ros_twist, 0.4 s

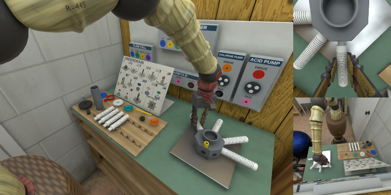R 672 -334 66, 1 -1 -100, -54 84 -1, 26. Base. Camera 112 -348 571, 73 39 -56, 45 -89 -3

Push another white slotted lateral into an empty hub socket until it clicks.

twist: {linear: {x: -0.015, y: -0.010, z: -0.001}, angular: {x: 0.00, y: 0.01, z: 0.00}}
gripper: {position: 0.018}
cmd_vel: {linear: {x: 0.000, y: 0.000}, angular: {z: 0.000}}
